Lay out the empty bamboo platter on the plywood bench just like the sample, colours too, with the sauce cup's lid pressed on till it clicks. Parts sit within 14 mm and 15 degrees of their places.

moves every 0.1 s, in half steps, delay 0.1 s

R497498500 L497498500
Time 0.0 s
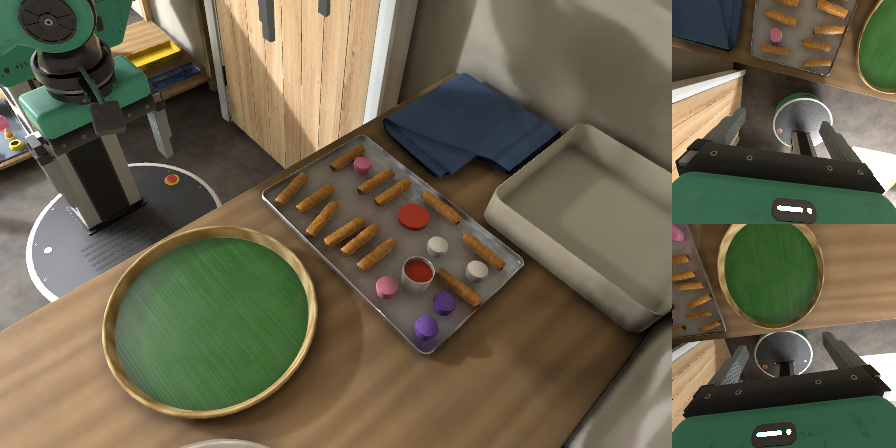C553 R442610349500600500429500430110e355566318 L492609432501600500428500430110e513567521

B502498495
B508493483
B517487466
B525480451
B530475439
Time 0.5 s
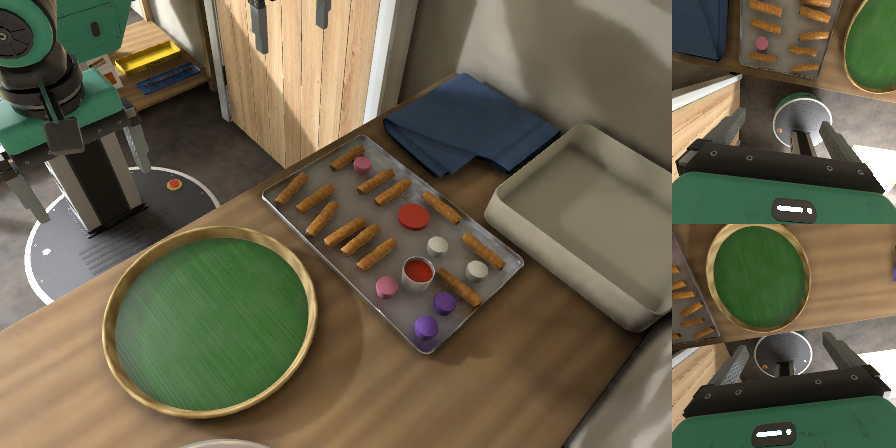C553 R435609338500600500424500435110e348566314 L490609418500600499424500435110e516567509

B533472432
B533471429
L496496507 B532472432
B529475439
B524480450
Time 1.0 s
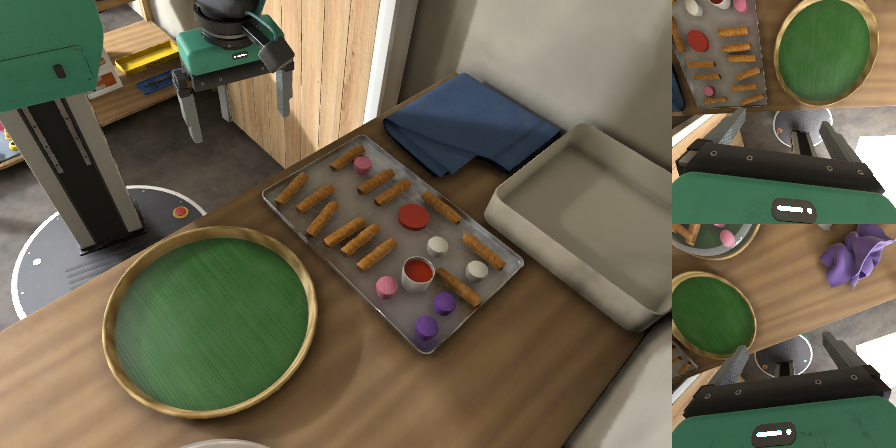C553 R401610302500600500411500455110e312566301 L474609366501600500411501455110e522567450

B516487465
B508494483
hold
hold
hold
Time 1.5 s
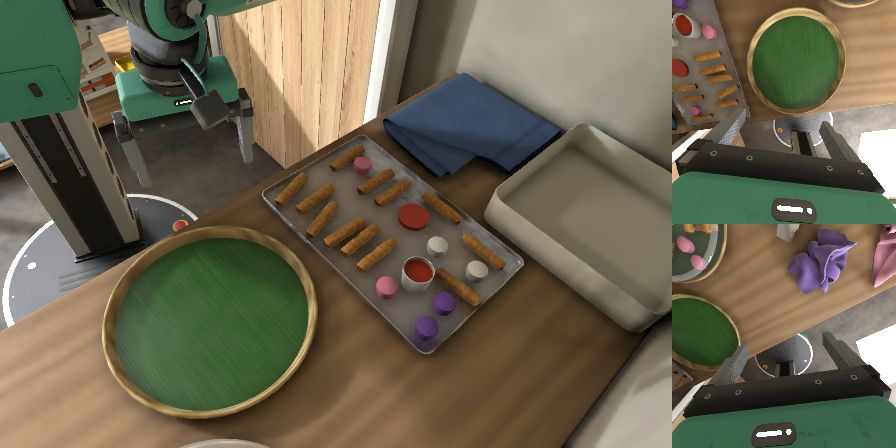C553 R388609292500600500407500462110e295566297 L466609351501600500407500463110e520567424

hold
R497502498
hold
hold
hold
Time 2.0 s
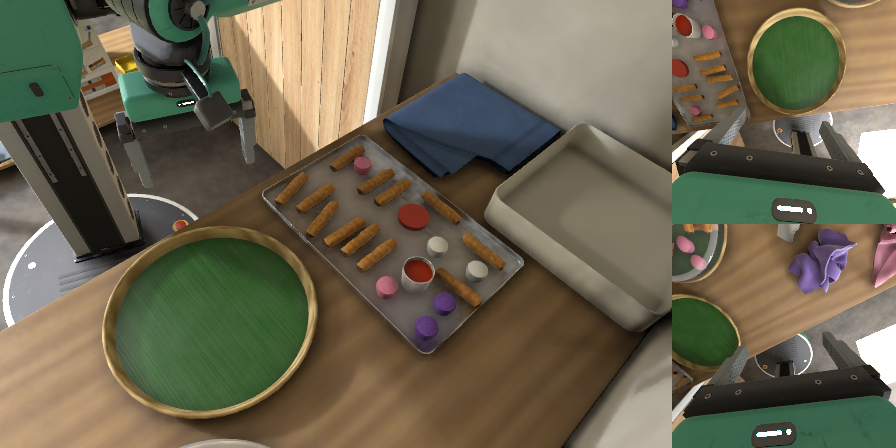C553 R388610292500600500407500462110e296566297 L466609350501600500407500463110e520567424

hold
hold
E505500
E526500
E559500
E592500
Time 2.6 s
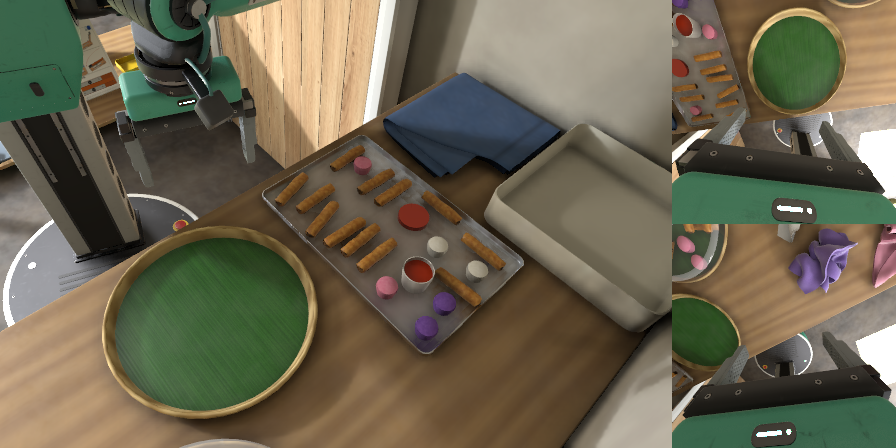C553 R388610292500600500407500462110e296566297 L466609350500600500407500463110e520567424

E615500
E619500
E604500
E572500
hold
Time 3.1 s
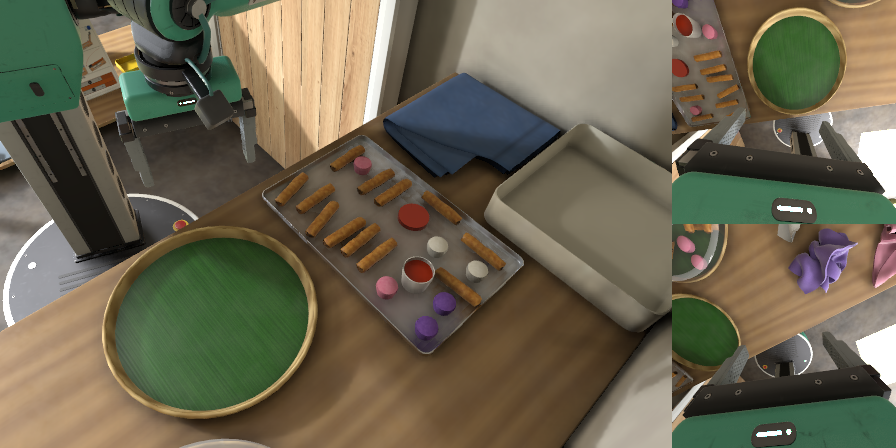C553 R388610292500600500407500462110e296566297 L466609350500600500407500463110e520567424

hold
hold
hold
hold
hold
L508504503500504500460
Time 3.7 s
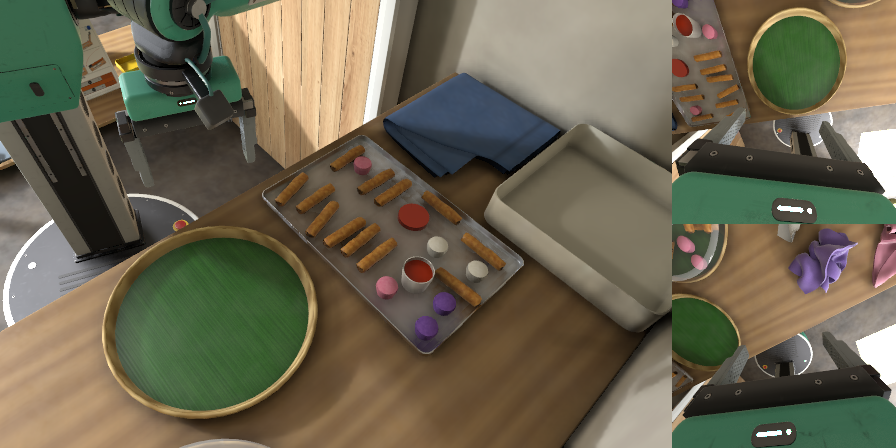C553 R388610292500600500407500462110e296566297 L466609350500600500407500463110e520567424

L522510507500510500460
L540520509500514500460
L556528511500516500471
L574536515500516500500
L588542518500516500500
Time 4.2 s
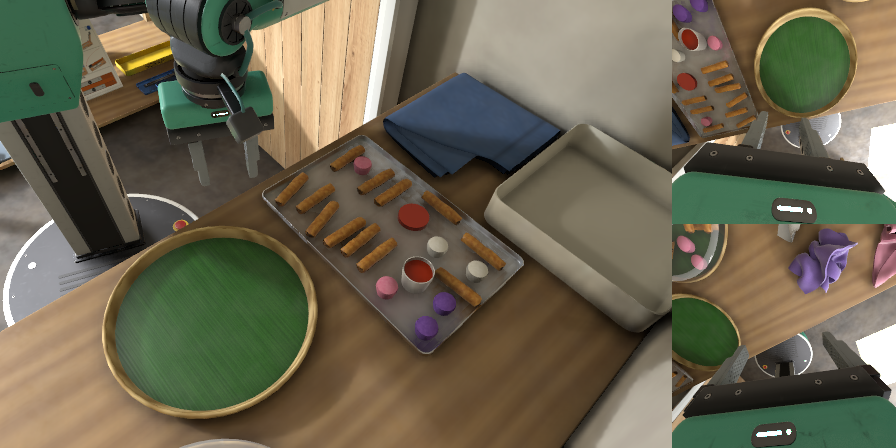C553 R388610292500600500407500462110e296566297 L478615352500600500403500474047e522574432

L600546520498518501500e508536561
L601546519498518501500e505530558
L601546519499516498500
L599546518499516498500
L599546518499518498500
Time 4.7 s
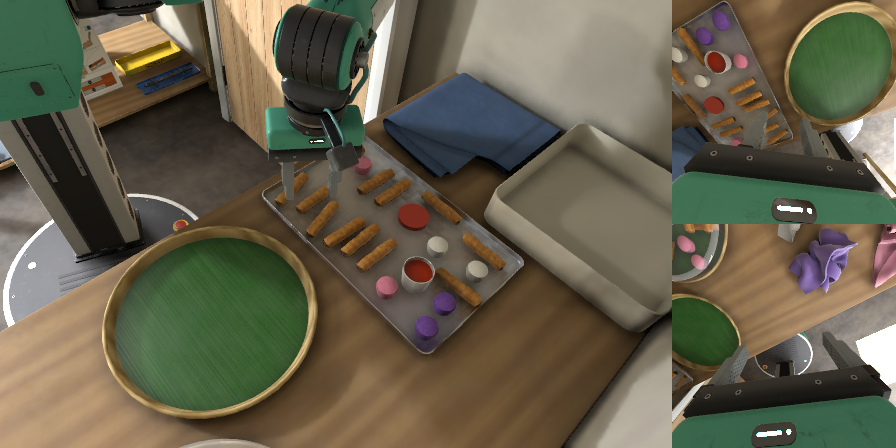C553 R388610292500600500407500462110e296566297 L502627357500600500401500488047e523581445

L600546520499518498500
L600548520499516498500
L599548518499516498500
L596550517499518498500
L596554517499518498500
